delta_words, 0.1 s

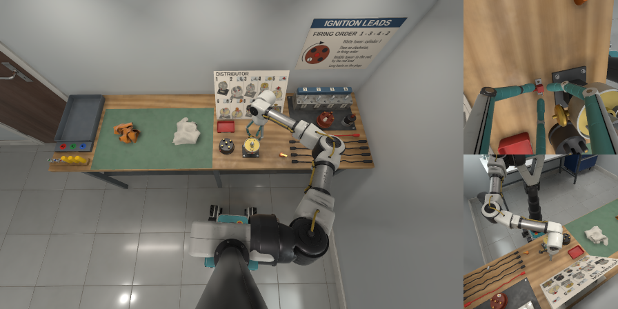R 136 1083 531, -8 98 -19, -62 -20 -76, 26, tips 0 -19 200, 17 10 199, -17 10 199. Base. Camera 1922, 0 93 36, 100 0 0

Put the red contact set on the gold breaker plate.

R left 1 down 17 near 1 tipaway 0t500500500i500500500m500500500 B500500500
